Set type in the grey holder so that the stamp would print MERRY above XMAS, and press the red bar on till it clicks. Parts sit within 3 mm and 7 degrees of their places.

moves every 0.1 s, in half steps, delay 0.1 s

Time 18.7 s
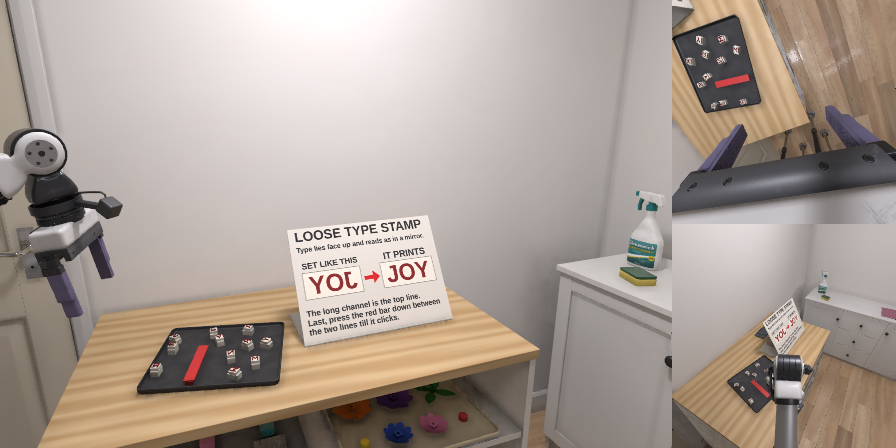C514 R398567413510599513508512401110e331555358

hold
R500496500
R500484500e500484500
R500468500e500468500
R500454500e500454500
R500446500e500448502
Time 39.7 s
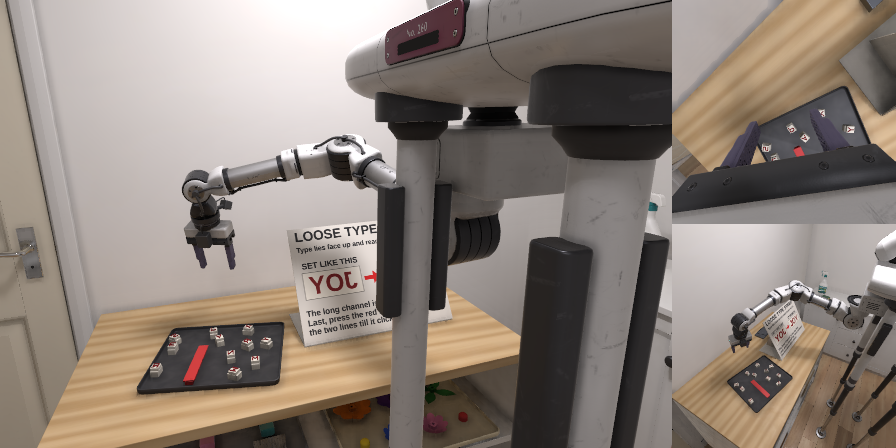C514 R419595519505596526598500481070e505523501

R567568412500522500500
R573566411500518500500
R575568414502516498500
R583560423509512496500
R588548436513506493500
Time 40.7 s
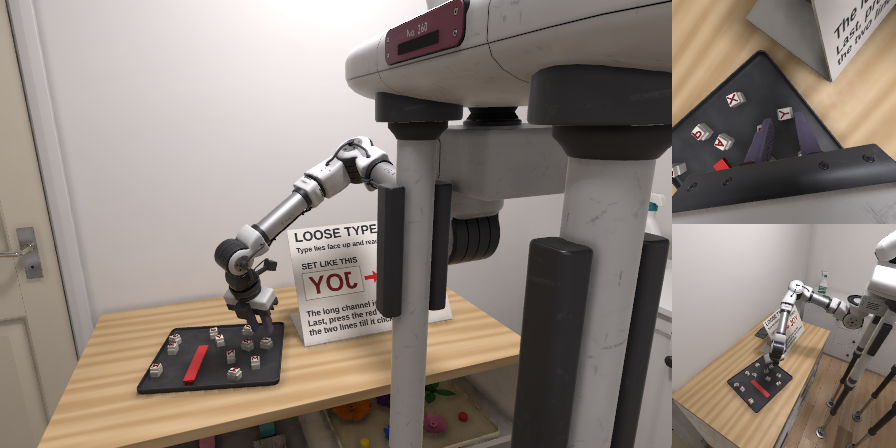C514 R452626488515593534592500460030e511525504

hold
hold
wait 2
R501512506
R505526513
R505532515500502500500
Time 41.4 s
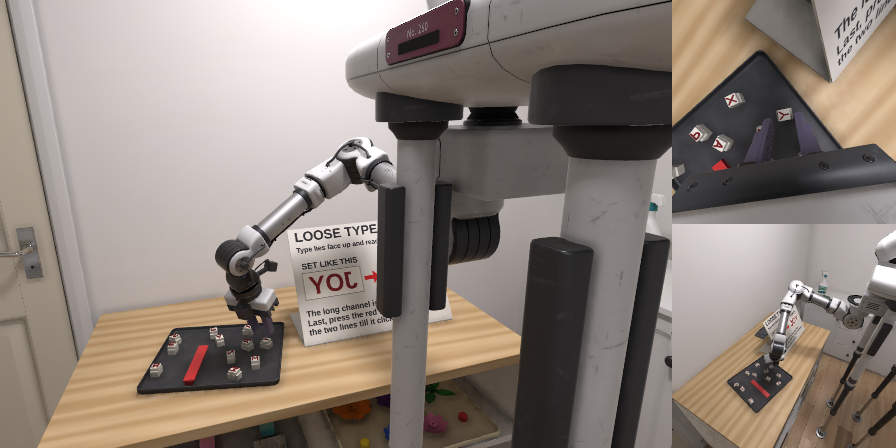C514 R452627488515593534592500460030e512526505

R504528511
R503520507
R503512504
R500506502
hold
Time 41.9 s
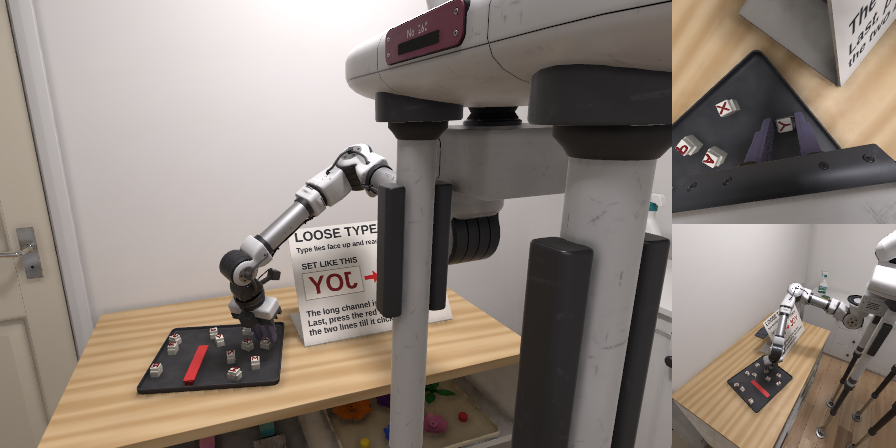C514 R453633491515593534591500459030e512530506

hold
R500500500500500500470
hold
hold
hold
hold
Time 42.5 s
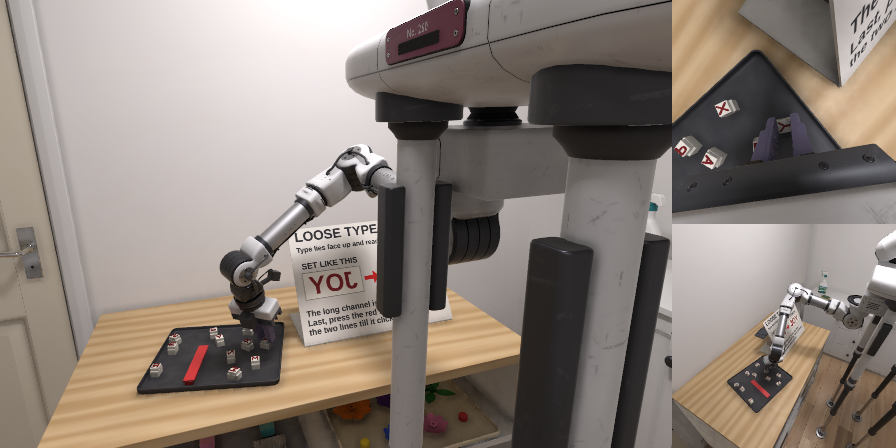C514 R453633491515593534591500459018e512530506

hold
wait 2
R500482500
R499462504
R491450526
R480452557
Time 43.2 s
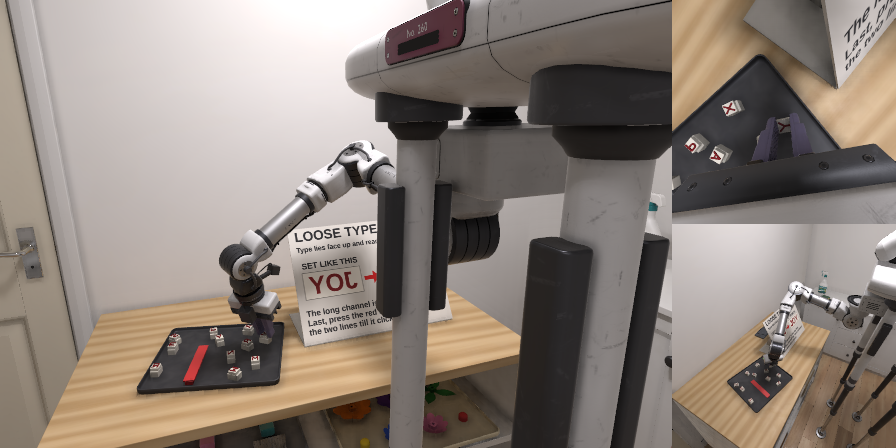C514 R453628492515593534591500459018e513528506

R468470590
R464488613
R475496625500506500500
R492494628502512502500
R518492625502522502500
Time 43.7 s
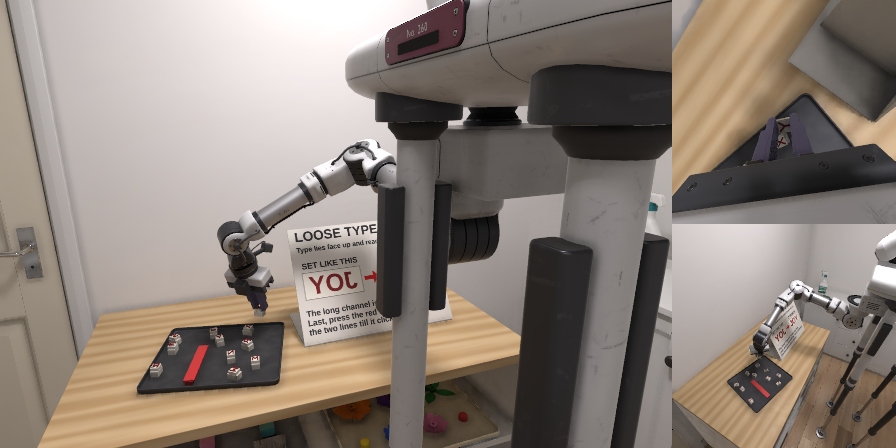C514 R446623518517593533590499457018e516527507

R541488618502528500500
R560484613500534500500
R573484606500538500500
R587484593500540500500
R597484583500542500500
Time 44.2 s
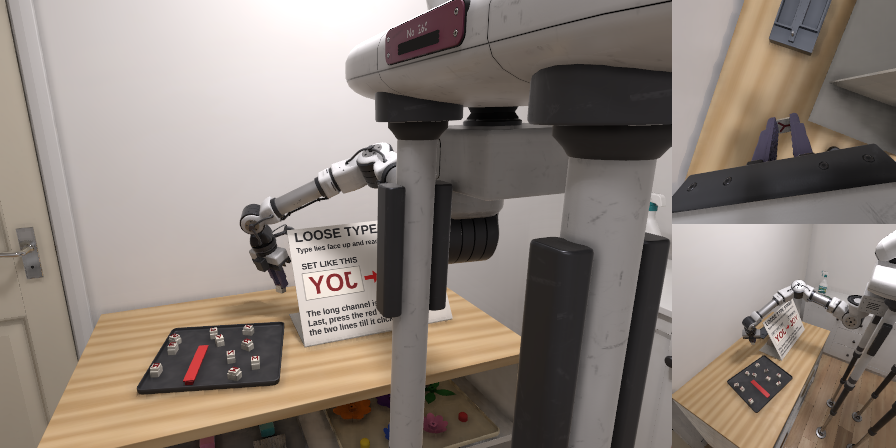C514 R460619547525593528574500433018e524529510

R602484578502544500500
R602488576500546500500
R599490573500546500500
R592496568500544500500
R569510550502532500500
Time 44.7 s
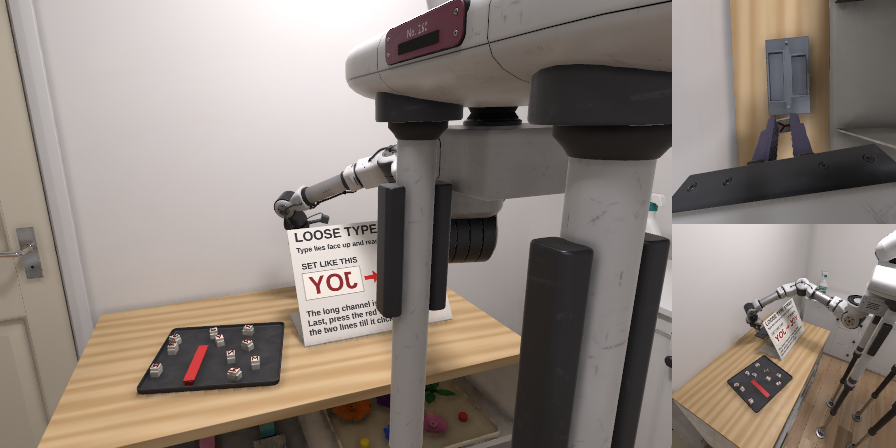C514 R486616566534593516542500409018e537530513

R543524533500520500500
R519522515500510500500
R507514505
R500504500
hold
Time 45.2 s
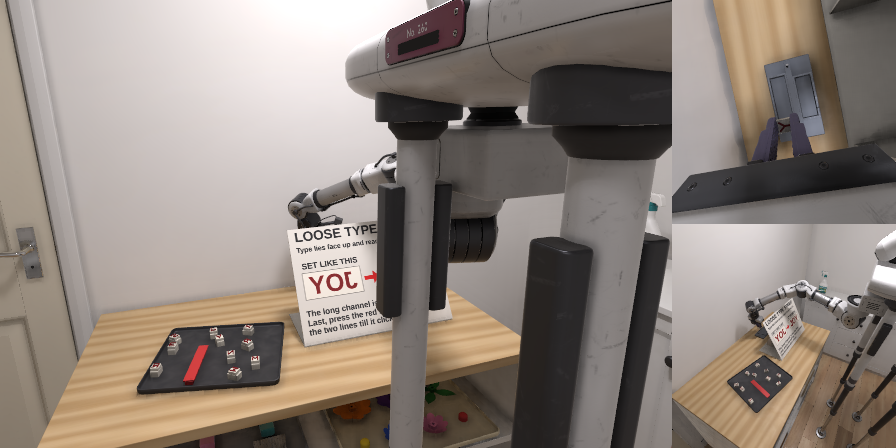C514 R494620572535593511530500404018e540534514

hold
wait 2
R500514502
R501528504
R501534504
R500530500
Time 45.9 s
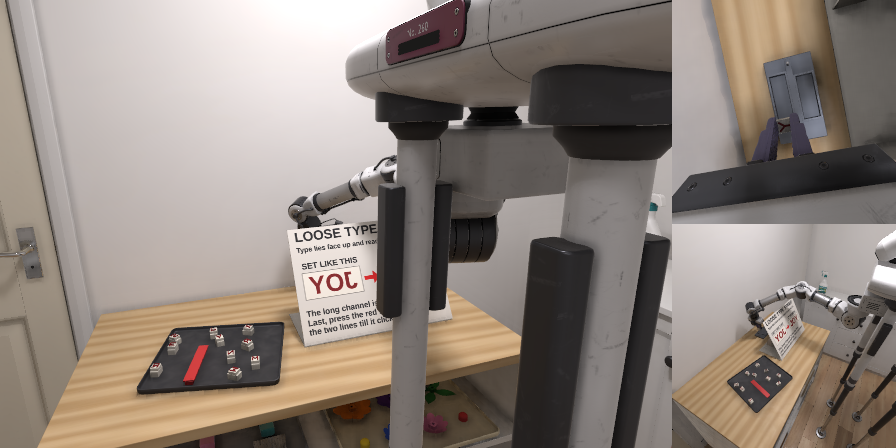C514 R494624573536593511530500405018e540536514

R498524498
R496520499
R496516501
R498514500
R500510500
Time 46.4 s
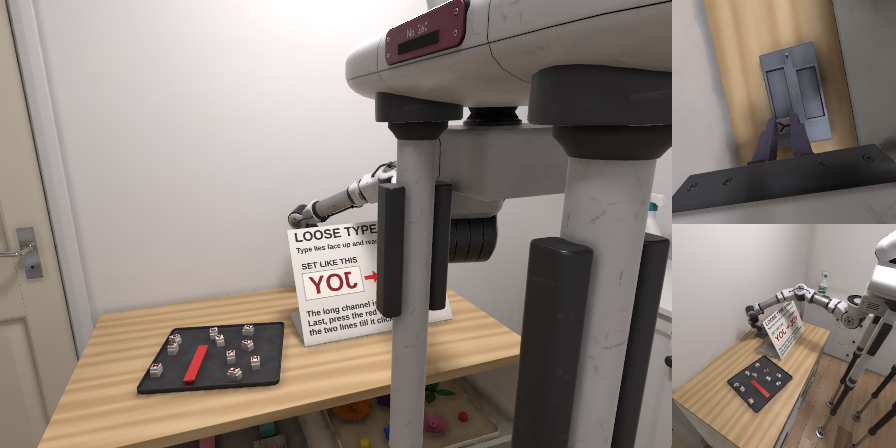C514 R493629572536593511530500405018e538540515

R500506500
hold
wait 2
R498500500500500500514
R498500500500500500512
hold
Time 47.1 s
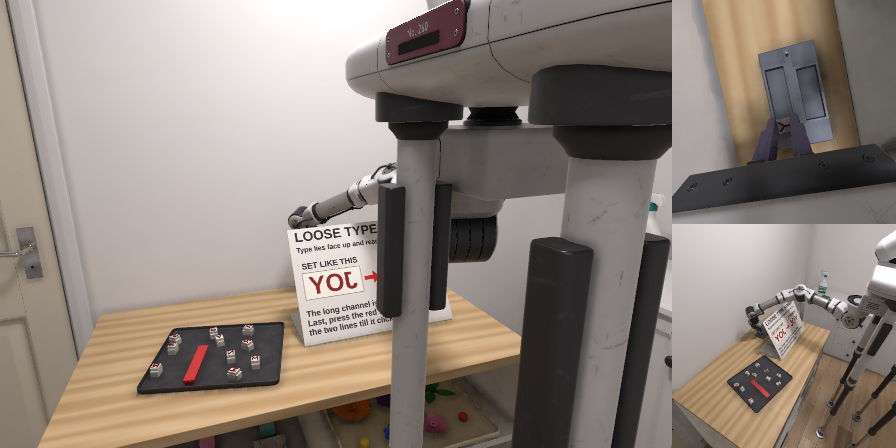C514 R493630572536593511530500405018e538541515

hold
hold
R502500500
hold
hold
hold
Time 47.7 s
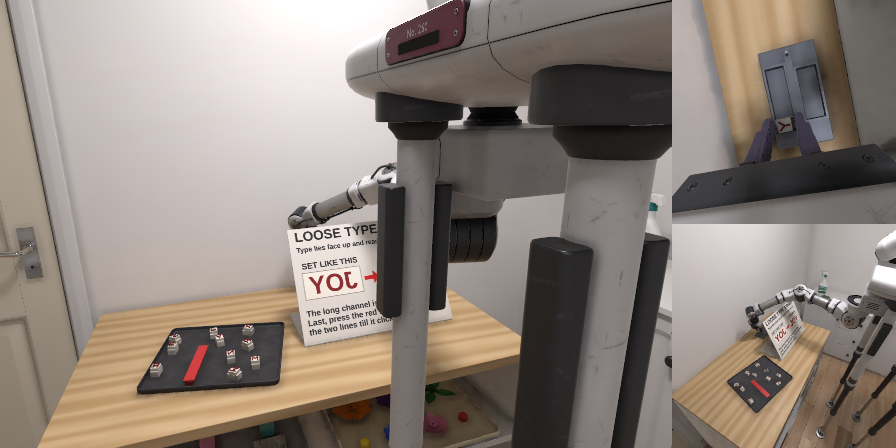C514 R493630572536593511530500405030e538541515

R498480498
R489460498
R458452492
R417462483
R384474477
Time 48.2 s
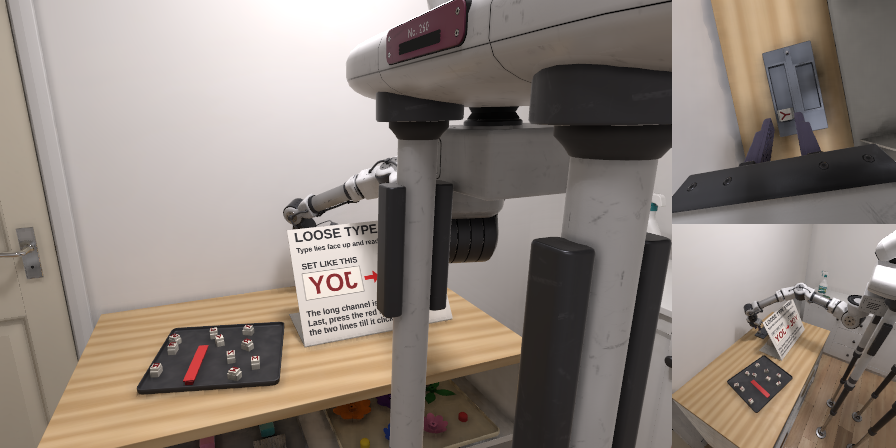C514 R490624572536593511530500405030e536538514

R371480474
R366482471500498500500
R367484466500494500500
R371488453502486500500
R381494439502476500500
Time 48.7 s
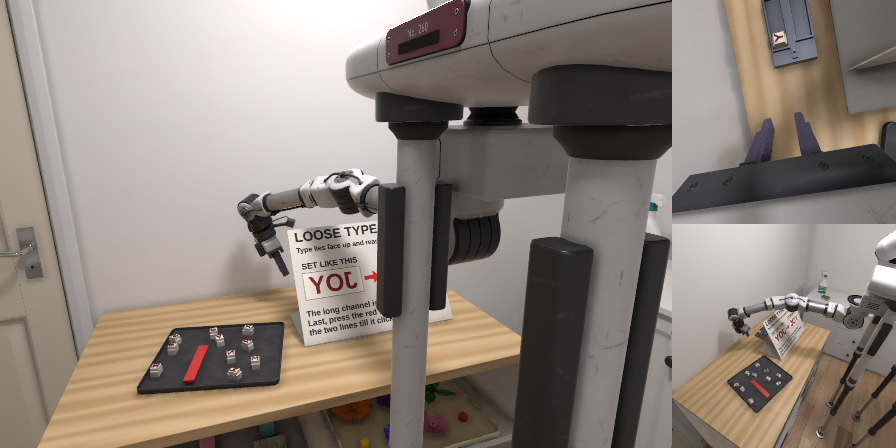C514 R454618564535593511532499405030e507544506

R404498425502462500500
R430504412500452500500
R458506398500448502500
R477506380500448502500
R495504369500454500500e537438513
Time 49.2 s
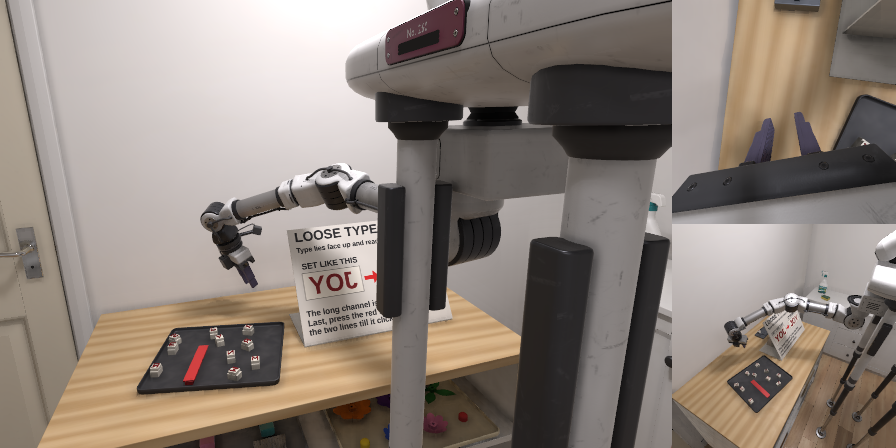C514 R435618545530593523561500421030e499540501

R506502362498464500500
R515504363498474500500
R517506362498482500500
R517510366
R516512369
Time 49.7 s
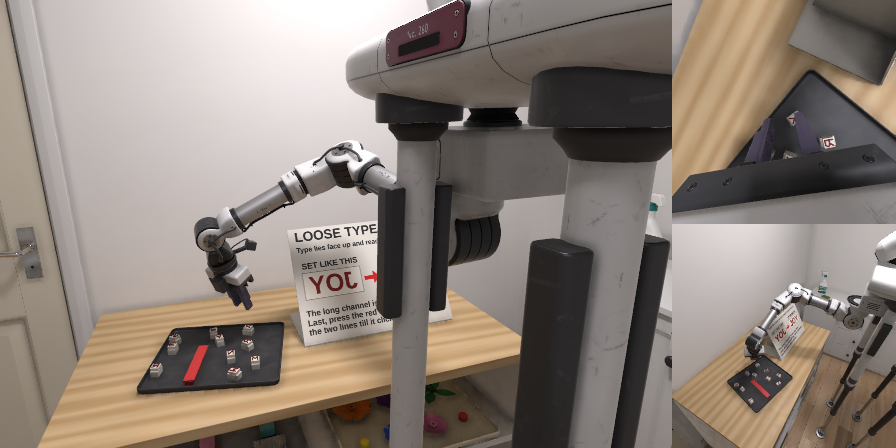C514 R437619507520593532583501444030e505527502

R517522395500500498500
R515532430
R512532467
R506520489
hold
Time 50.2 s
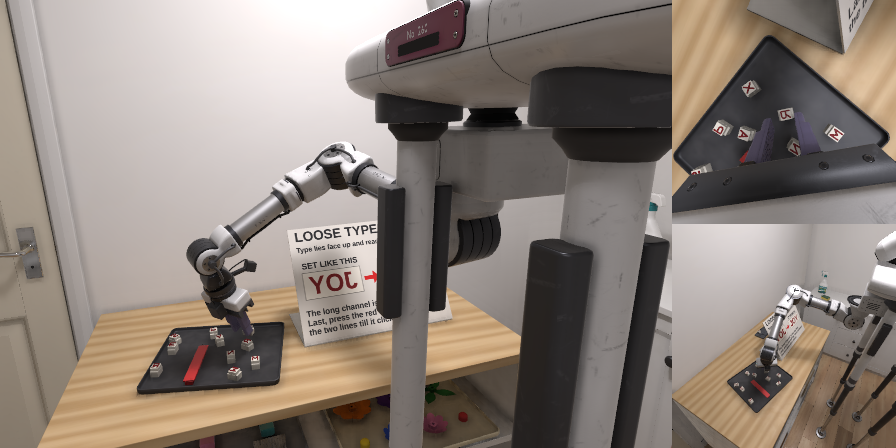C514 R440625487521592532583500444030e501528499

hold
R500500500
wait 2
R500502502
R503512506
R506526511
R508532511
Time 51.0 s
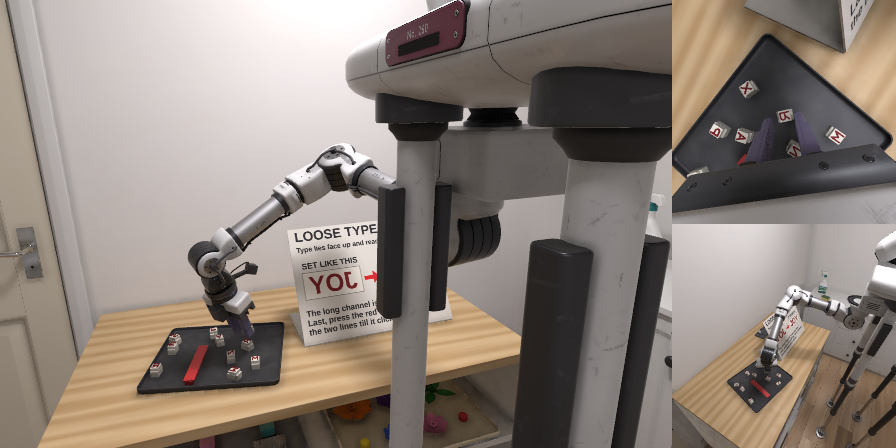C514 R441627488521593531583500444030e501529499

R508530511
R505520507
R503512504
hold
R500502500
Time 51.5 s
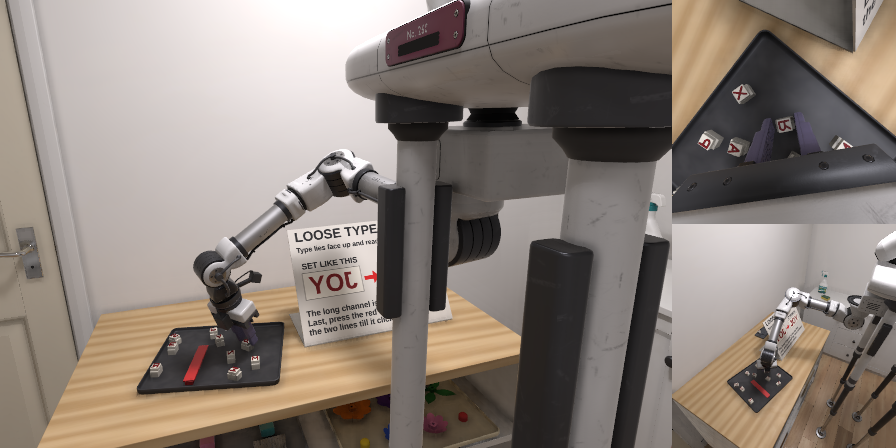C514 R442633490521593531583500444030e501532501

R500500500500500500470
hold
hold
hold
hold
hold
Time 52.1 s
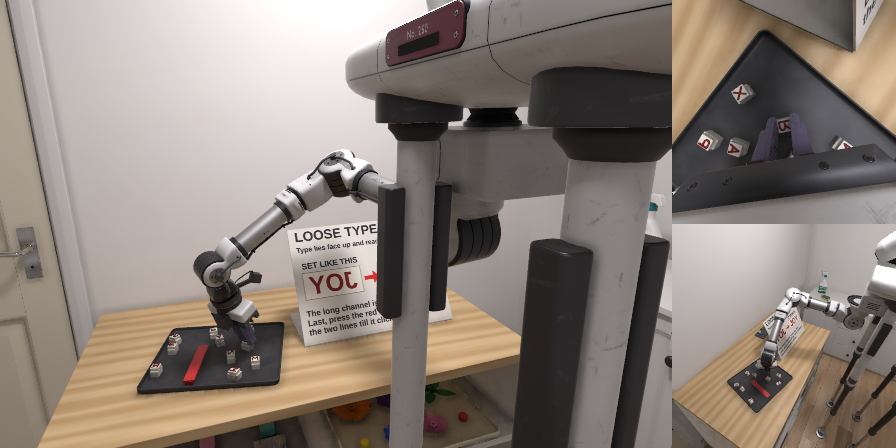C514 R442633490521593531583500444018e501532501

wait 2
R500480500
R499460506
R500450535500504500500
R501456567500508500500
R501472604500510500500
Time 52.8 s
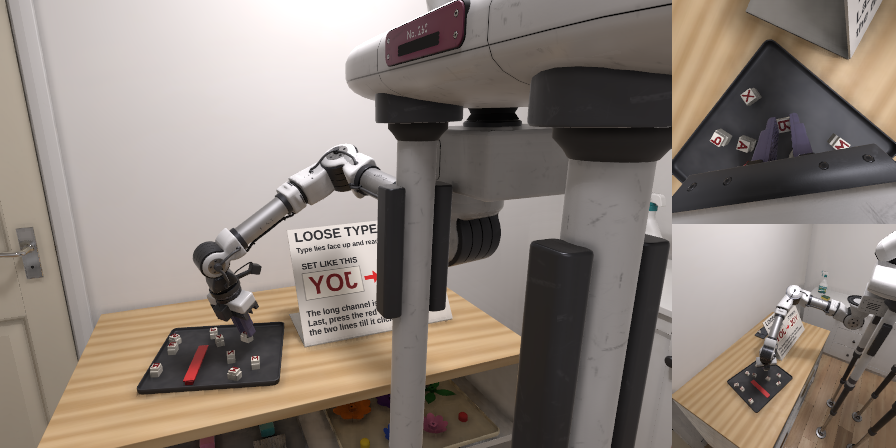C514 R442627492521593531583500444018e503528501

R503488624500512500500
R513498632500516500500
R525498630500520500500
R546492622500526500500
R564490614502530502500
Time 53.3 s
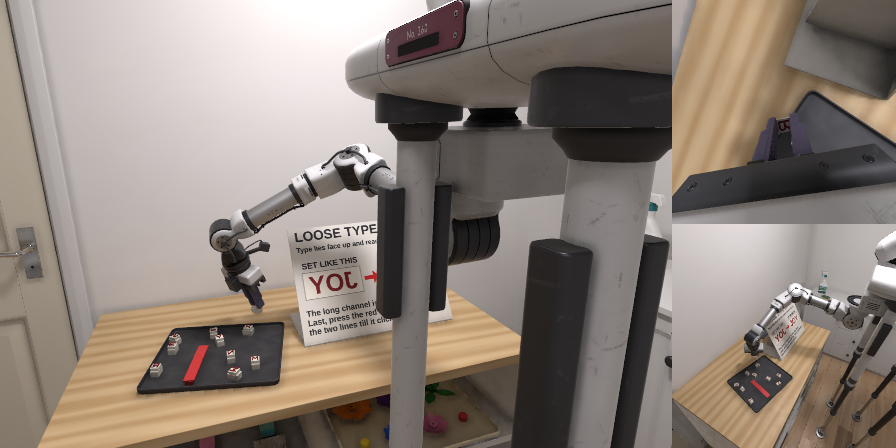C514 R445623522525593527574499433018e511530506

R581488605502534502500
R592488597500536500500
R598488589500536500500
R602490586500534500500
R604490584500528500500
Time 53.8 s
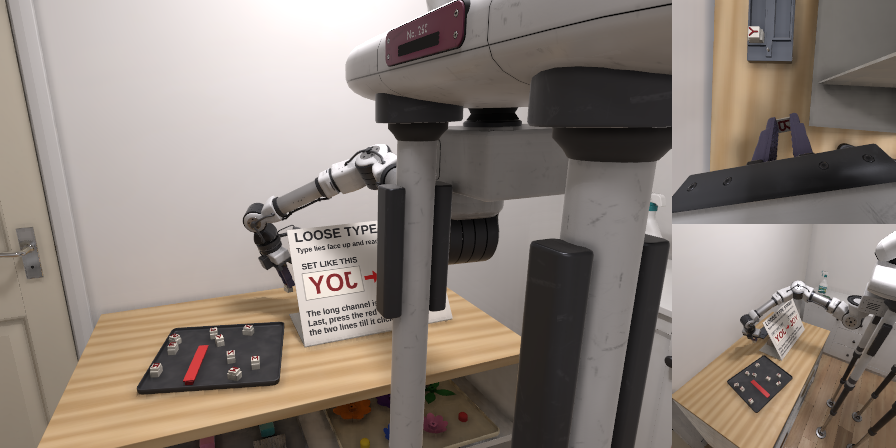C514 R465620549532593519551500414018e525530511

R603490582500524498500
R602494578502520498500
R595498573502514500500
R574512555500510500500
R546524536500506500500
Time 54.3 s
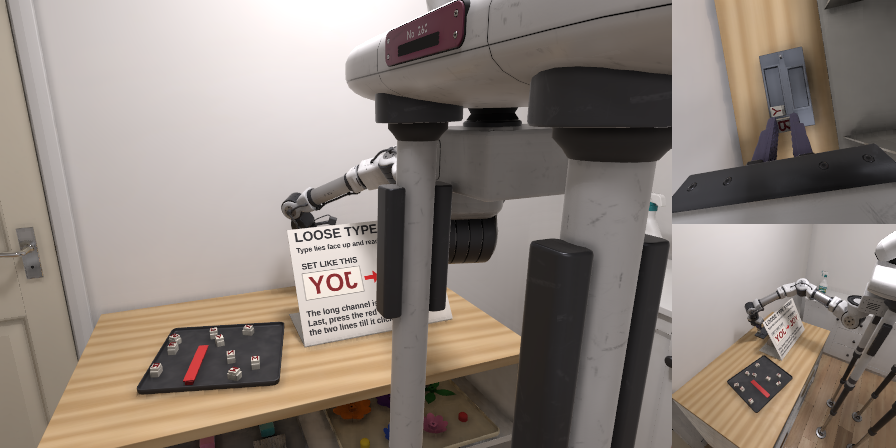C514 R492618569536593512533500406018e539531514

R519524517
R507514505
hold
R500502500
hold
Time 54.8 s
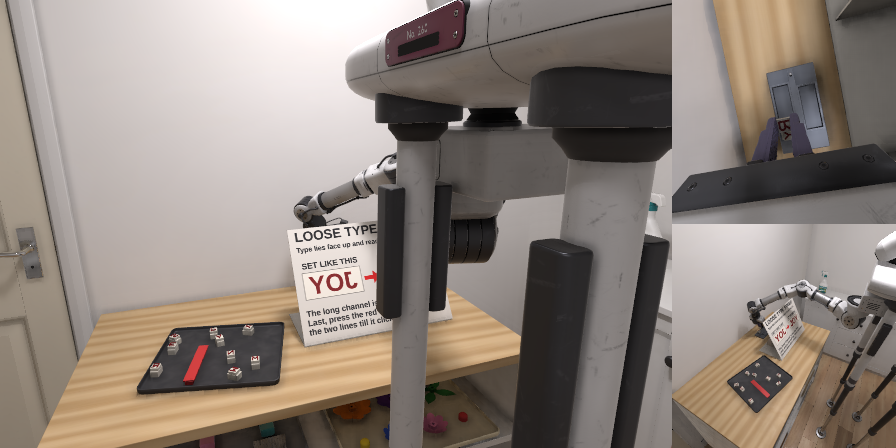C514 R498622574536593512530500405018e542534514

hold
hold
R498504500
R498512500
R500520500
R500522500
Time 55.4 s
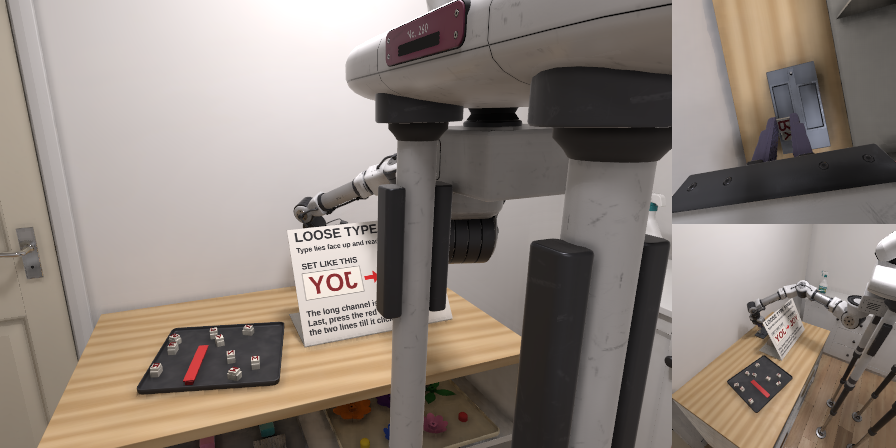C514 R498624574536593511530500405018e541535514

R498522498
R496520499
R498518498
R498514500
R500510500
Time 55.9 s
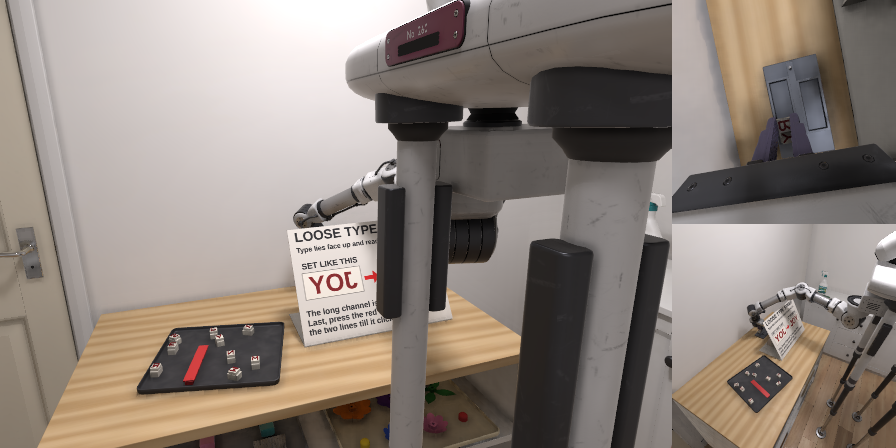C514 R497629574536593511530500405018e540538515

R500506500
R500504500
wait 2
R500502500500502500514
R500502500500502500512
hold
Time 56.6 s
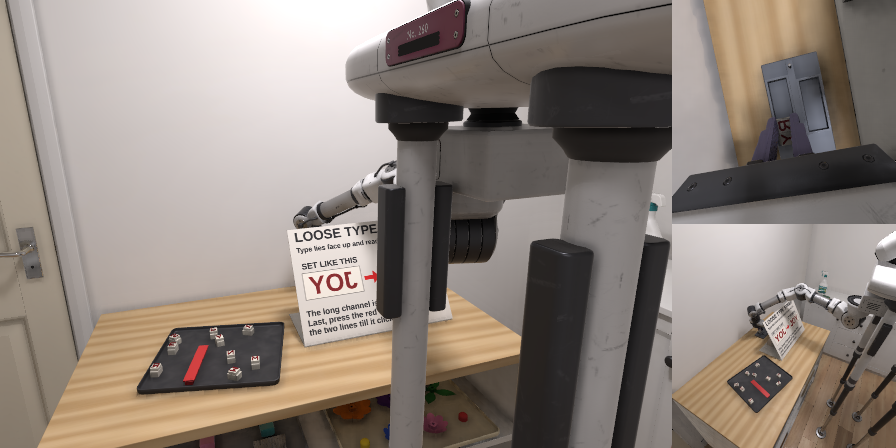C514 R497630574536593511530500405018e540539515

hold
hold
hold
hold
hold
R500482500
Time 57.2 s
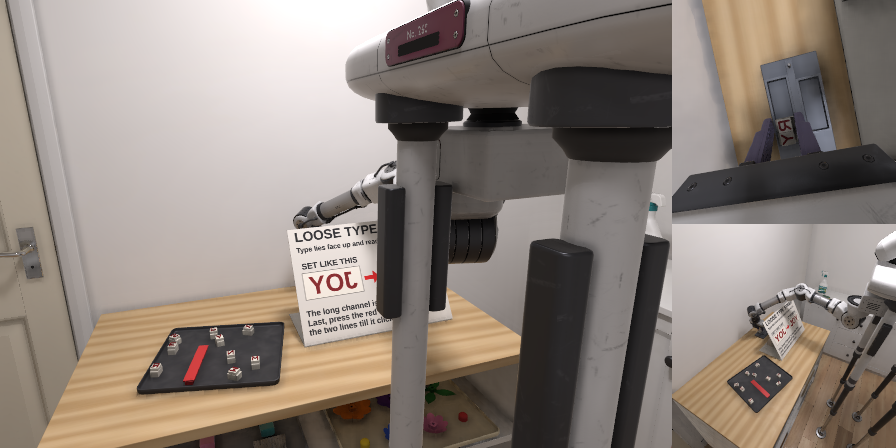C514 R497631574536593511530500404030e540539515

R494462499500496500500
R464452495500482500500
R430456487500464500500
R399466483500448498500
R382472480502440498500
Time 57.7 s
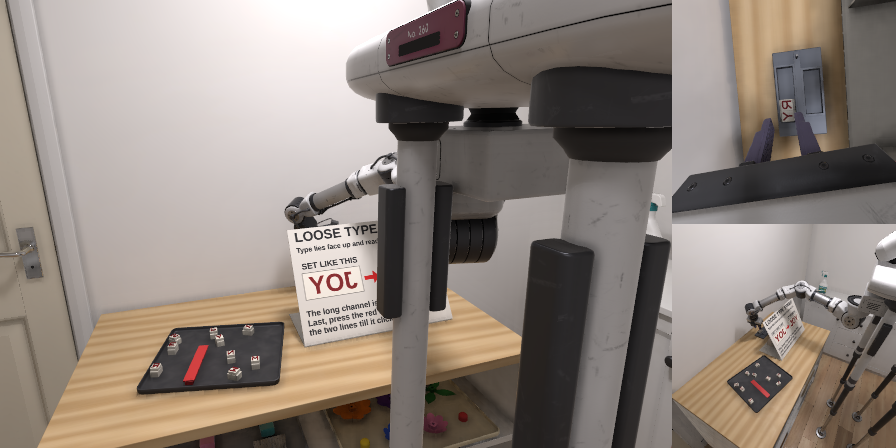C514 R488621572534593517545500411030e538534514

R373478473504434497500
R374480467504432497500
R378484456505430495500
R384488445509426494500
R394494426513424495500
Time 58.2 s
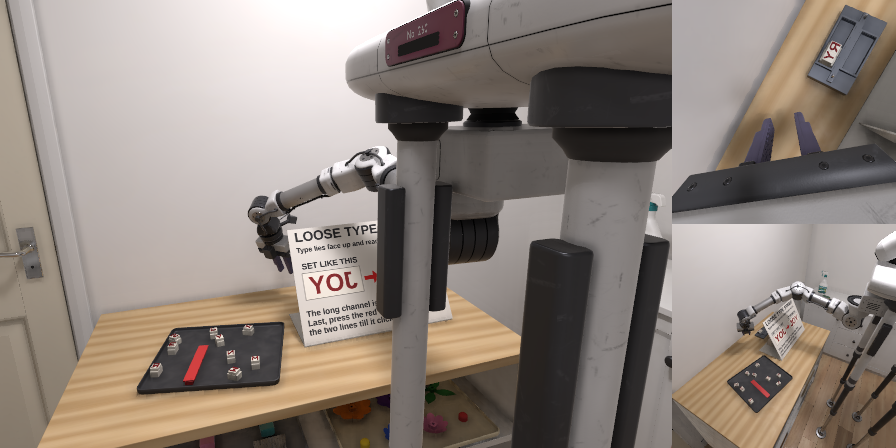C514 R456616564520591537588499452030e523531510

R406500414516422497500
R418506402512422500500
R425508394508422500500e509496502
R432510387506422501500
R437512382504420501500
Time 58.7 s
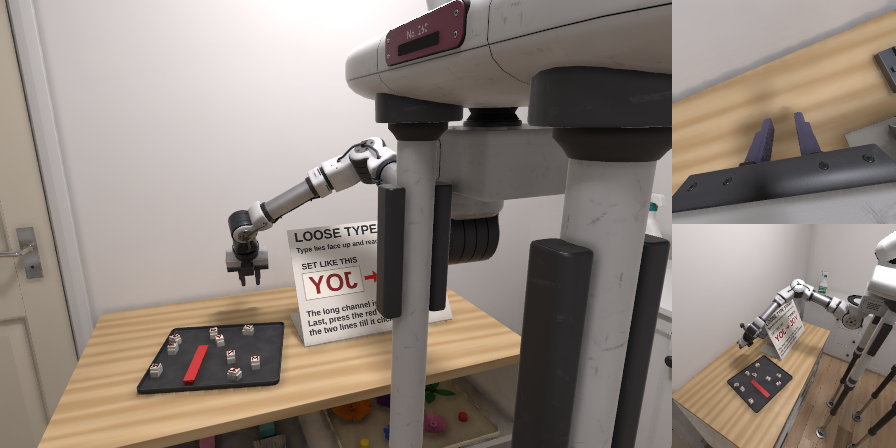C514 R433617540490586550598500520030e520526508

R442512377502420502500
R443512374500420502500
R445514374498422500500e491502498
R447514374498422498500e480500494
R447512372497424494500e465498486
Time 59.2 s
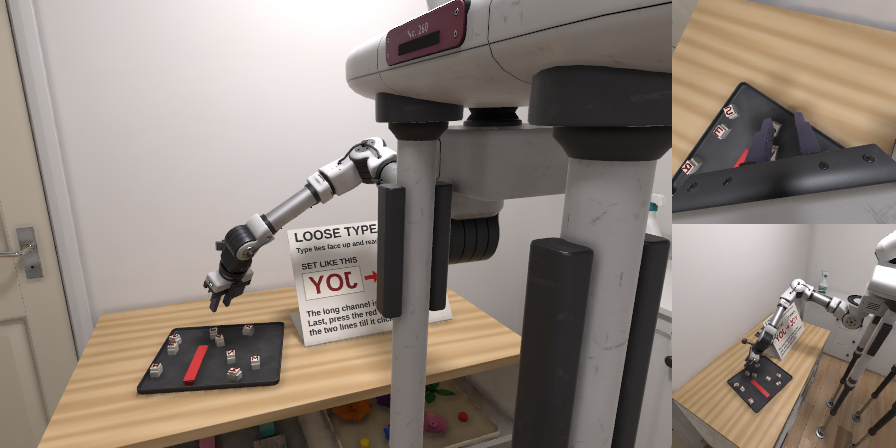C514 R418620508459585532561500579030e520526508

R445512374496430489500e449500479
R443508381491440473500e424506466
R438504390490452459500e397524450
R435498396491464445500
R444500409494472438500
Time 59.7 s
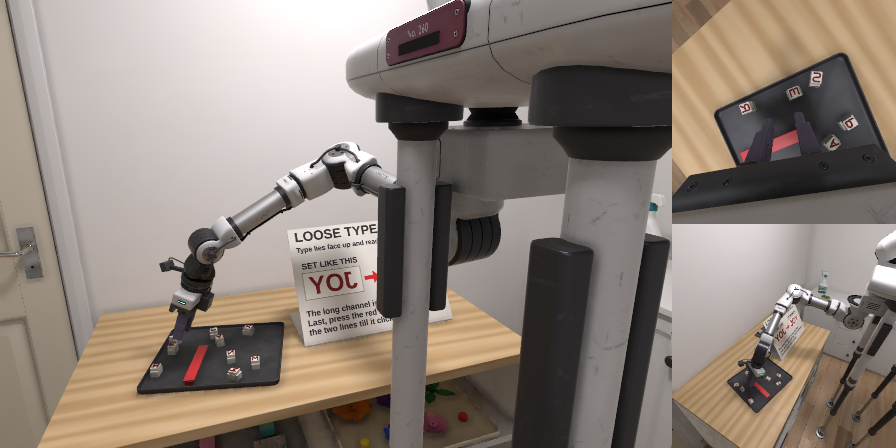C514 R403622478469595504511499599030e503528501

R458510431497482450500
R475524456498490468500
R488524482499496486500
R495514497501498496500
hold
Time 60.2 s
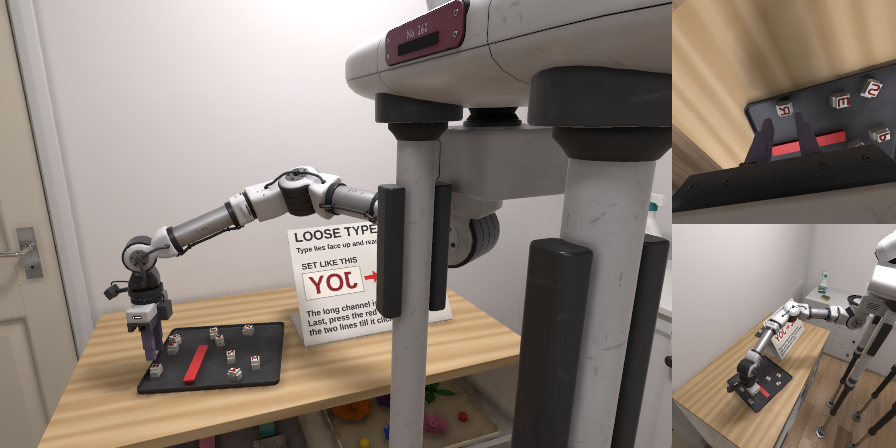C514 R395626465500600500499500600030e479539483

R500502500
hold
hold
hold
R500514502500502500500
R500528502
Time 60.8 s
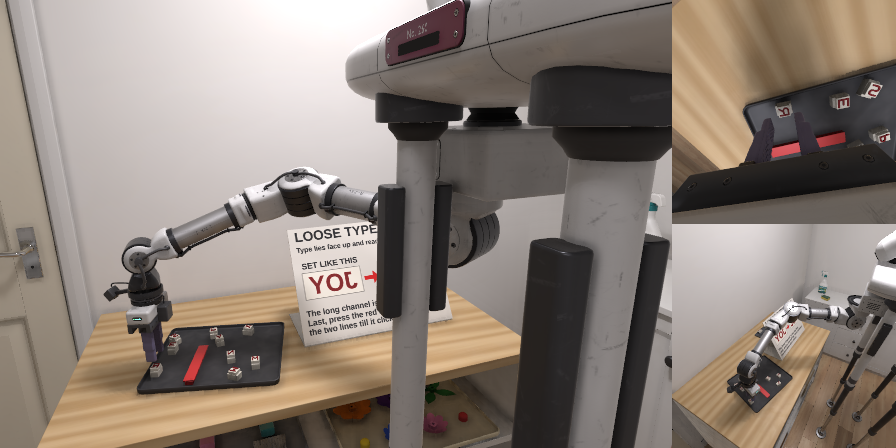C514 R395626465500600500499500600030e479539482

R500536500500502500500
R500532500
R500524500
R500514500
hold
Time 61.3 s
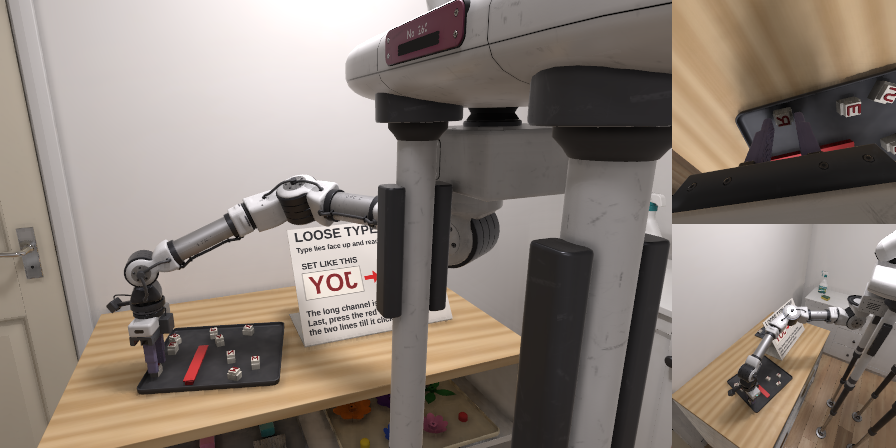C514 R395634465500600500500500600030e478543482

hold
R500500500500500500470
hold
hold
hold
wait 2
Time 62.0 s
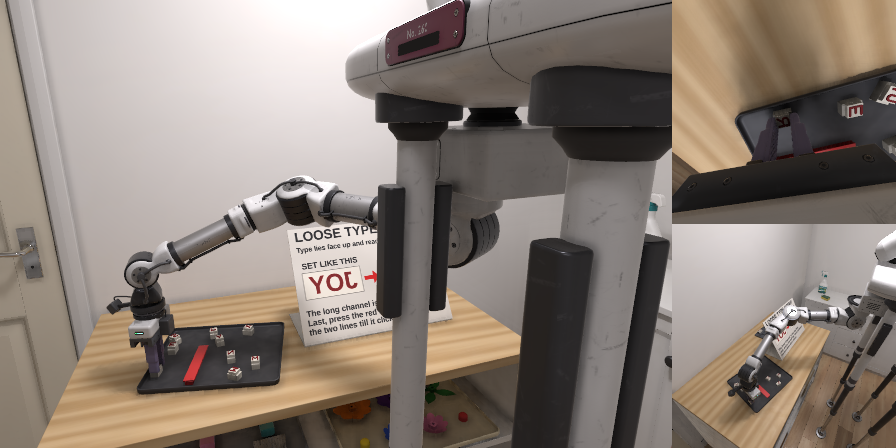C514 R395634465500600500500500600018e478544482

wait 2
R500480500
R505462503500500502500
R522450518500500510500
R545454534500500520500
R570470556498500533500
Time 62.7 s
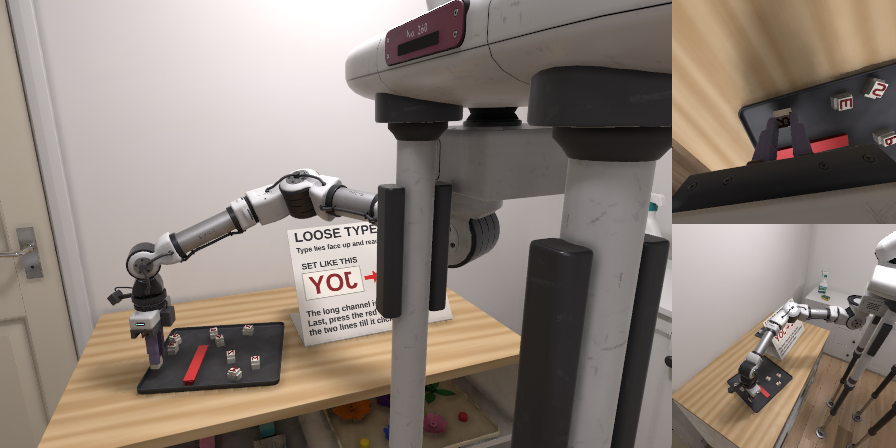C514 R397628466497600501500499600018e481539485

R588488569497500539500
R598496575498498541500
R596496577499496537500
R589498585499492525500e631480548
R580498597500488508500e608492532
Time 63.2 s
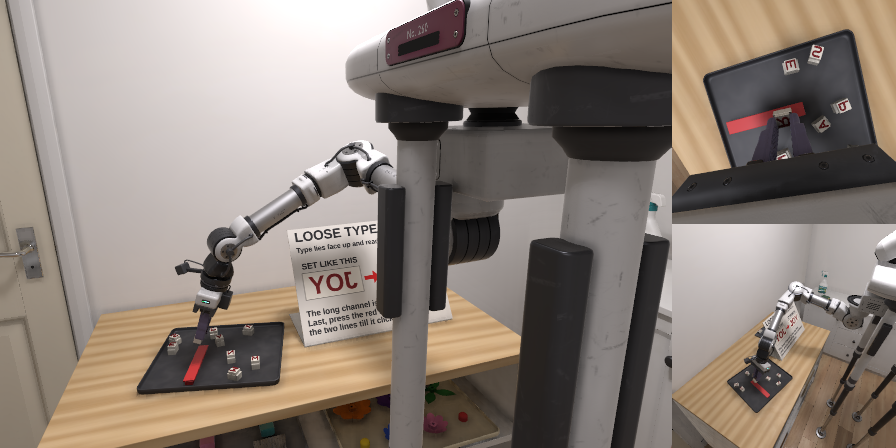C514 R419624483465594500499500600018e515527507

R564498612503482485500e567508520
R553498620504476467500
R548498623506474456500
R550496623507476454500
R557494619509480462500
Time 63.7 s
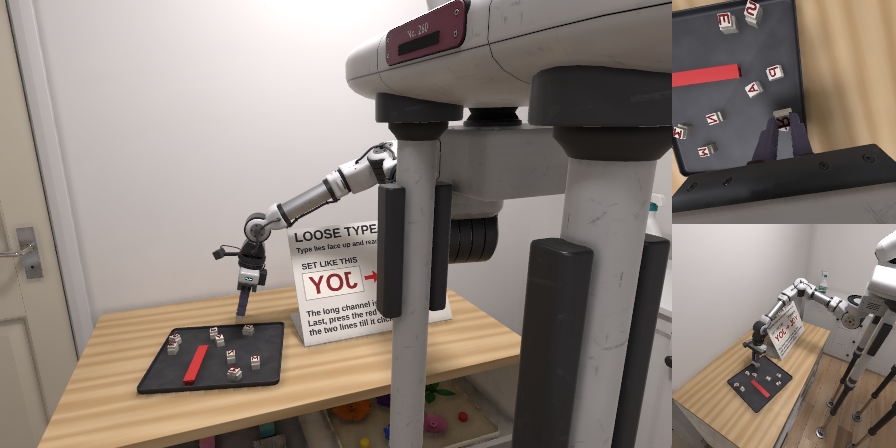C514 R435623511479598497482500598018e530529512

R566496614507486472500
R580498609505492485500
R587498602503496493500
R591498595
R594496588
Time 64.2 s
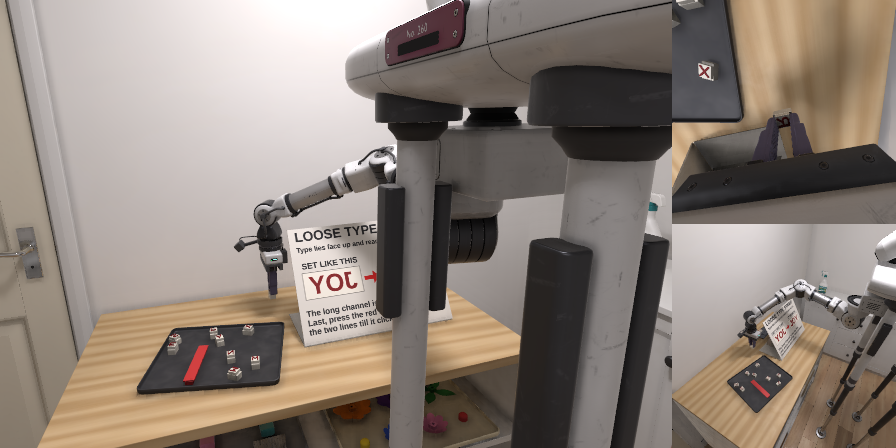C514 R454622540500600500471500596018e534531513

R600494585
R603494580
R606492575
R607492571500500498500
R606492567
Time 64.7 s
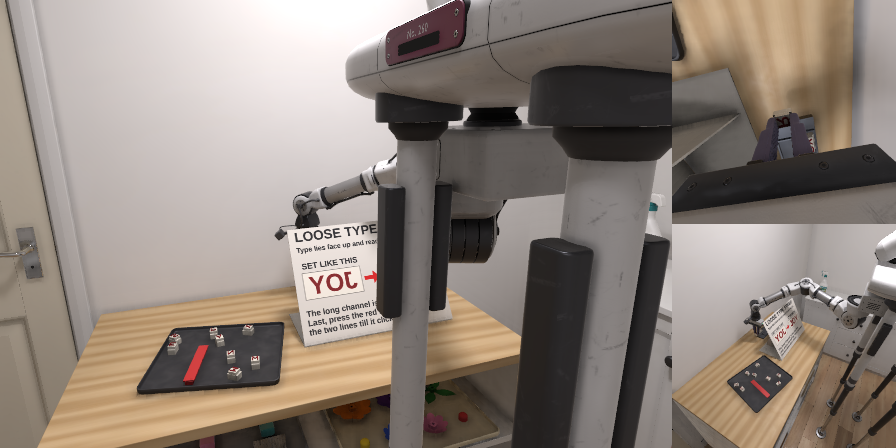C514 R480621561499600500471500596018e551532514

R599496561
R574510547
R546524530
R521524514502498500500
R509514506
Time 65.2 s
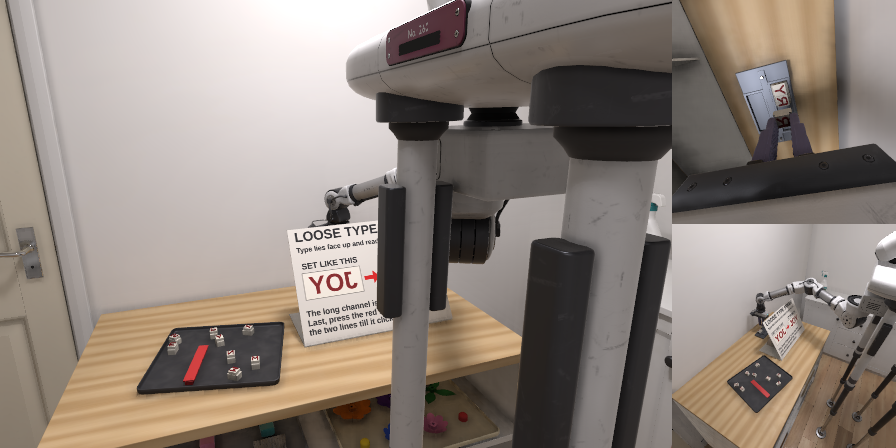C514 R501622575500600499471500596018e561535514

hold
R500500500
hold
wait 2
R496504499
R493510497
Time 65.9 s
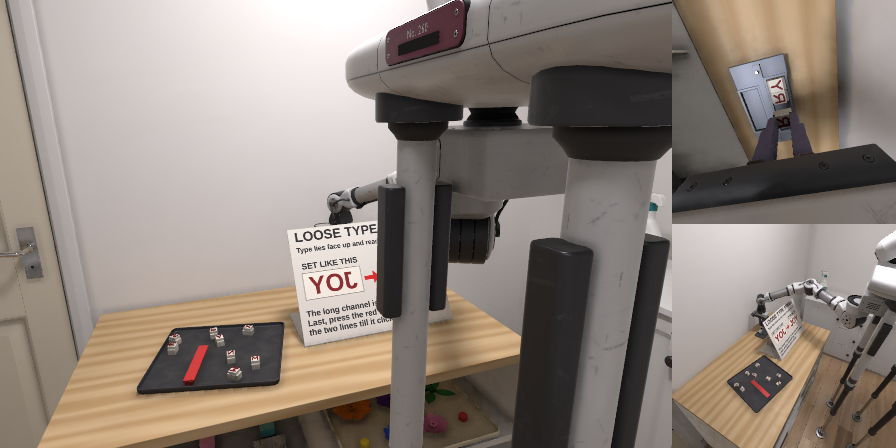C514 R502624575500600500470500595018e562536514

R496518499
R500522500
R498522500e492506501
R496520499
R496516499
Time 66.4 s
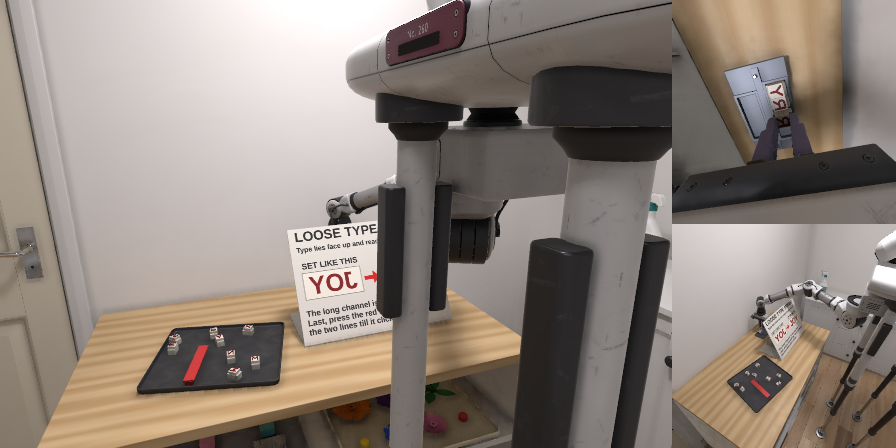C514 R501629575500600500470500595018e560538514

R498514498
R500510500
R500508500
hold
hold
